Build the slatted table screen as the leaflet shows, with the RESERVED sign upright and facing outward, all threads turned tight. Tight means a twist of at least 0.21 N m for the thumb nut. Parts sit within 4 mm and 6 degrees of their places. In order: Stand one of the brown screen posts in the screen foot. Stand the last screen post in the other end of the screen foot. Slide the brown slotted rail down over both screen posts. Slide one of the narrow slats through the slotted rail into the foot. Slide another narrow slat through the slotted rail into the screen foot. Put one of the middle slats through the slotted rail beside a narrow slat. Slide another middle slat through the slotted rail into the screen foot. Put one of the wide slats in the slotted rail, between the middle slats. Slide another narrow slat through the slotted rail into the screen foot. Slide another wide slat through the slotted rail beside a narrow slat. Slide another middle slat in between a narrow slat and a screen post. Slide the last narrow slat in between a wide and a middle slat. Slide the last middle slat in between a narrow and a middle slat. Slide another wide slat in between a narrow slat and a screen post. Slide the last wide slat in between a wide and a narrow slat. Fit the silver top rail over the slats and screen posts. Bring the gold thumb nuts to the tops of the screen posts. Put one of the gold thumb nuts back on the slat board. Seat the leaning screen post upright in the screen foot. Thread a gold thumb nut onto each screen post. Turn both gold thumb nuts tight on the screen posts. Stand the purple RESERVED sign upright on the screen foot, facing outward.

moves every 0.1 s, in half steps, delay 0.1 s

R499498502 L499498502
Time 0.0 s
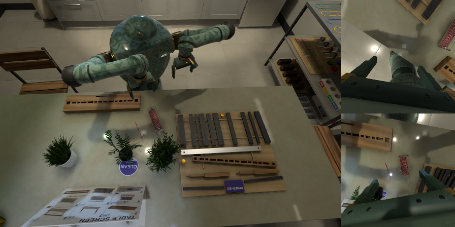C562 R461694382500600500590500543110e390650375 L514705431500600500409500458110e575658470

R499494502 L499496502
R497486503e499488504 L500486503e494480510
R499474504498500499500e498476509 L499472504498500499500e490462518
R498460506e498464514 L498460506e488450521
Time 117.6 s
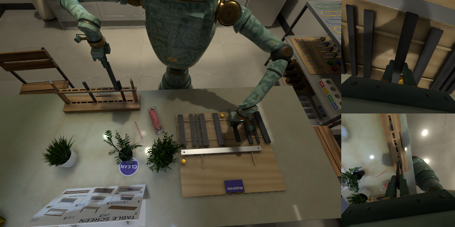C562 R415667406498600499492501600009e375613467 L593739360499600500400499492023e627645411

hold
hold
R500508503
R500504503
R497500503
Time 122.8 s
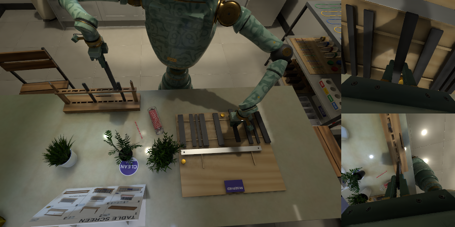C562 R413666406499600500492500600009e375612468 L593739360499600500400499492023e627645411

R497502500
R497506500500500503500
R499512502
R500514500500500500500
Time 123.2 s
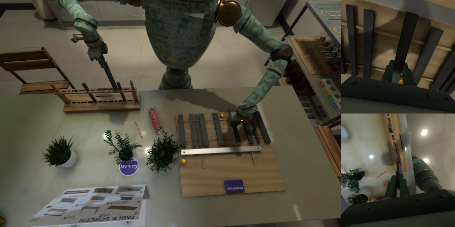C562 R412667406498600500492500600009e375612468 L593739360499600500400499492023e627645411

R500512500
R499508502
hold
R502500501
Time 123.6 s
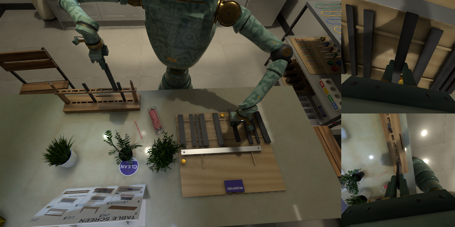C562 R412670406498600500492500600009e375614468 L593739360499600500400499492023e627645411

hold
hold
R500508500
R500520500
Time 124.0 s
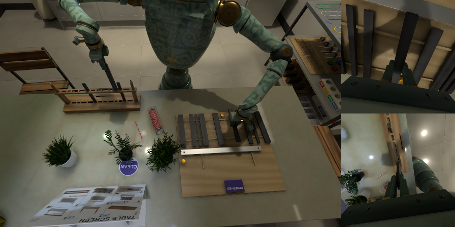C562 R412670406498600500492500600009e375614468 L593739360499600500400499492023e627645411

R500540500
R499556502
R499566502
R500570500
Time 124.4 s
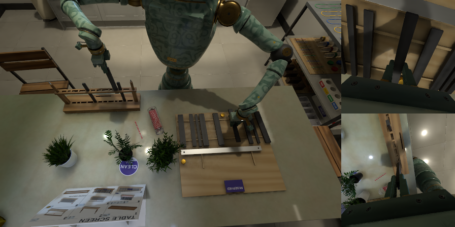C562 R412678406498600500492500600009e375618468 L593739360499600500400499492023e627645411

R500570500
R500566500
R499552502
R499540502
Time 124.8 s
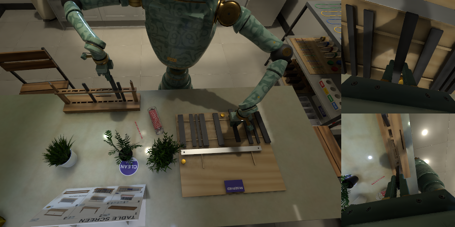C562 R412693406499600500492500600009e375625467 L593739360499600500400499492023e627645411

R500530500
R500522500
R502514501
R500508500
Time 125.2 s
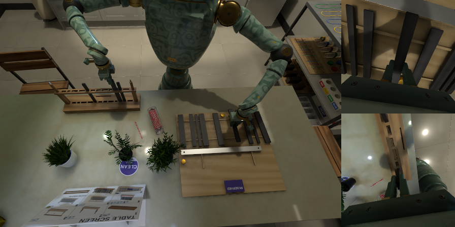C562 R412700406499600500492500600009e375628466 L593739360499600500400499492023e627645411

hold
hold
hold
R500504500 L483494501500508503500
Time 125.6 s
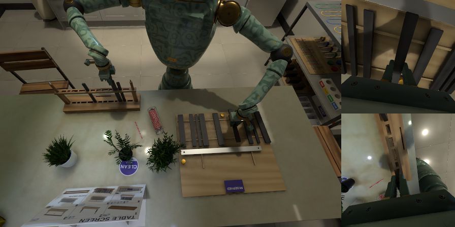C562 R412701406499600500492500600009e376629466 L593739360499600500400499492023e627645411

R500510500 L458486504502520510500e496496492
R500516500 L424476506503538518500
R500520500499500502519 L396468509502554525500
R500518500 L375464512500564528500
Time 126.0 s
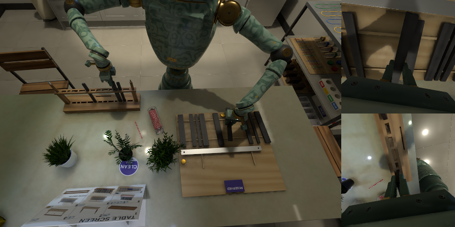C562 R412704406499600500492500600009e376630466 L581736361491600502401490513023e626645410

R500512500 L369460512497566531500
R499500502 L369460512493566533500
R500488500 L369460510489566535500
R502464501 L370460511486564535500
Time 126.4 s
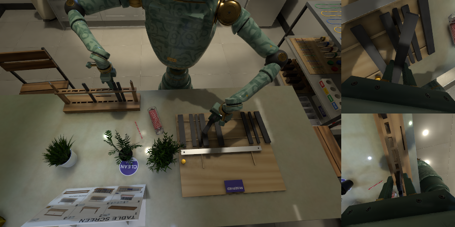C562 R412705406498600500492500600028e376631466 L554727364471595507423472558023e622649406

R506440500500496497500 L368458511482562537500
R522430490498486490500 L368456511479560537500
R545434475494470482508 L369456512476560537500
R573448460488450474500 L372458512472558539500
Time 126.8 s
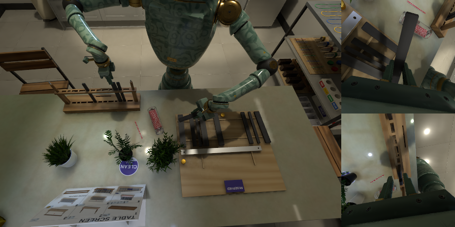C562 R415693404503600498485502599028e375627466 L525718366451586513467468589023e613656400

R595460447482436466500e514508465 L372458509471554541500
R609468440474430462500e518522460 L374458509468550541500
R611468437467428462500e522534458 L382458510468546538500
R610468438460430464500e525540458 L411470509473534529500
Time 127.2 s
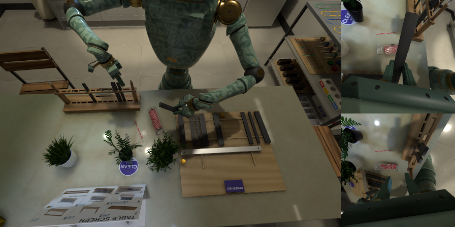C562 R436685393530595491445524580036e378628459 L499709368434573518512486598023e600665396

R610468438456434465500 L444480505482520519500
R607474441453442468500 L475490502491508511500
R602480445455450473500
R580496461466466482500 L500500503500500500500
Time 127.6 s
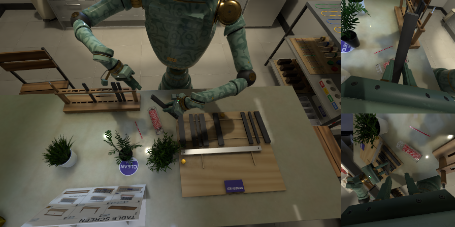C562 R458679380557581485427558536036e385637449 L488705369428566519526500597023e591669394

R556508474481482489500
R527510486491494495500
R510504495 L500498500
hold
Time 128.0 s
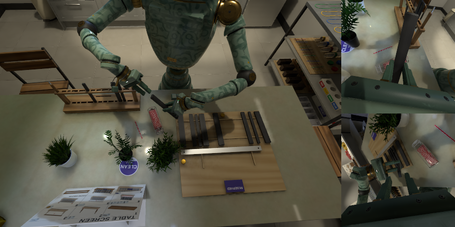C562 R468680375565574483428567519036e391644444 L488705370428566519526500597023e591669394

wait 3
L502500501
L503500503
hold
hold
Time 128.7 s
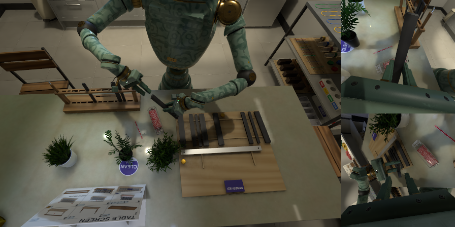C562 R468680375565574482428567519036e391645444 L488706370428567519526500597023e592669394

hold
R504504501
R513512500
R521524500
R528534498503502500500
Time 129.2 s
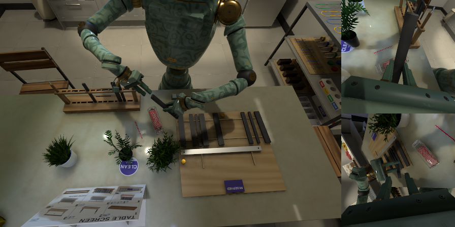C562 R470681375565574483428567519036e392646443 L488706370428567519526500597023e592669394

R533538499
R533536499
R524526499
R514518499500502500464
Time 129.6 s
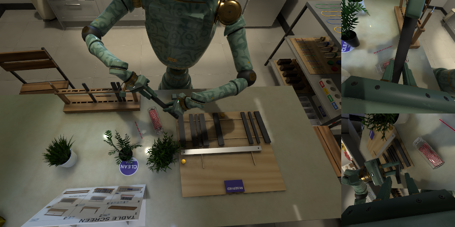C562 R476689374565574483428567521036e396650441 L488706370428567519526500597023e592669394

R506508500
hold
hold
L500498500500500500514
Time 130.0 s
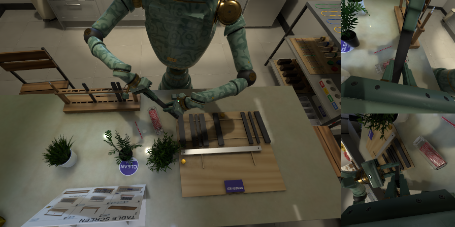C562 R478691374565574483429567521009e397651440 L488706370428567520526500597023e592669394

hold
hold
R502498501
L502498501
R497498500502500501500 L508492499
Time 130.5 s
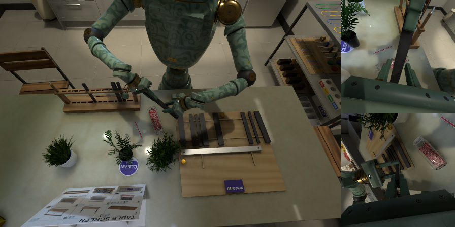C562 R478691374564575483429567521009e397651440 L488705370428567520526500597037e592669394

R487496502504504501500 L519484496497500500500
R464486509513512506500 L536480488493506496500
R436476517521522512500e466450513 L548482480484514491508
R405468522528532516500e455432522 L553502471469528481500
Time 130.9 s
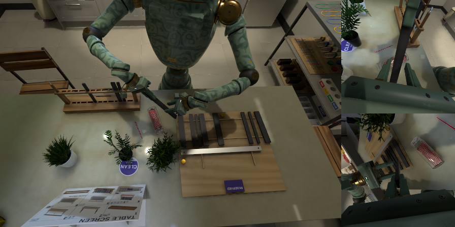C562 R474690375562577483428564527009e395649441 L492703368429568519527502596037e595667394

R384460525534540518500 L554528467458542472500
R376456526536544523500 L547550466452552467500
R375456527535546524500 L540562471453558466500
R377458527530546523500 L535568477459562462500
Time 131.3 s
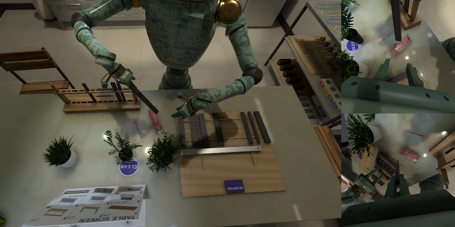C562 R451683380546588487433545559009e386635447 L503708362447583515555521581045e595663391

R375456527529548525500 L532572480461564459500
R372456528525550526500 L528572482467566459500
R373454526522552527500 L528570482472566458500
R375454527519552527500e487442534 L526566485481556463500
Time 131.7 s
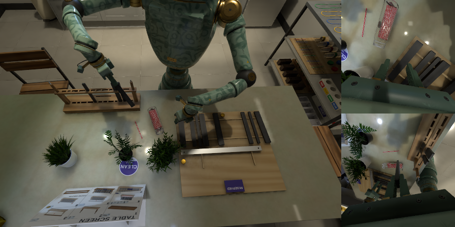C562 R425674385526596492453520586009e380622455 L510723357477597507590518540045e586664388

R376456529516550527500 L520560488488542471500
R385462534513544524500 L511544496493524484500
R401472539510534519500 L503526500496510492500
R433488543505518512500 L502512501498502499500
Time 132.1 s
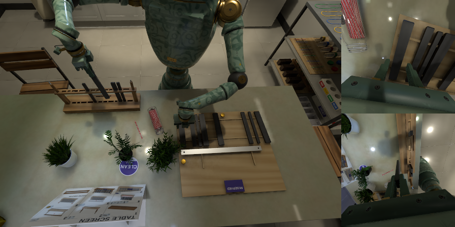C562 R399665391506600498485503599009e377613462 L514735354499600500600501508045e578667388

R462500539502508507500
R486504525
R497502510 L500498500
hold
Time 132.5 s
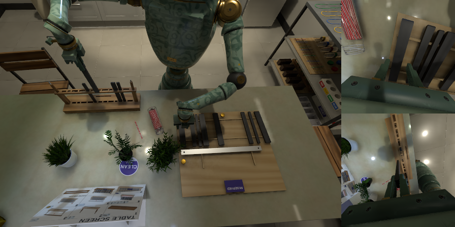C562 R390664398500600500493500600009e375612470 L514737354500600500600500507045e577667388

hold
hold
hold
R499500507 L499510502
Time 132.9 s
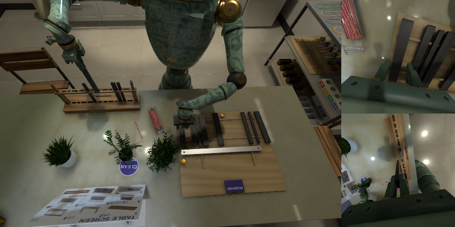C562 R389664398500600500493500600009e375612470 L514737354500600500600500508045e578667388

R498502514 L500524503
R498504524 L500540506
R495506530 L501550508
R496508526500500503500 L502550507
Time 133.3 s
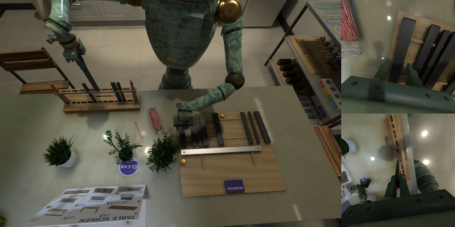C562 R389665402500600500493500600009e374613472 L514743355500600500600500508045e576669389

R499508517 L502540504500502500500
R501514508 L502528501
R500518503 L500516500500500500460
R500518500 L499506502500500500460
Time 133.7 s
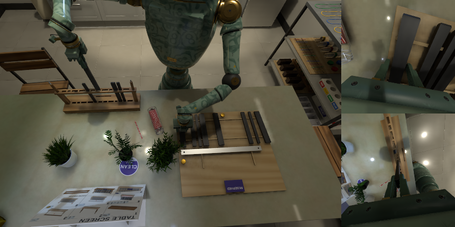C562 R389668405499600500493500600009e373614476 L514751355500600500600500507045e573673391

R502514501 L500500503500500500466
R502508501 L502500501
hold
hold
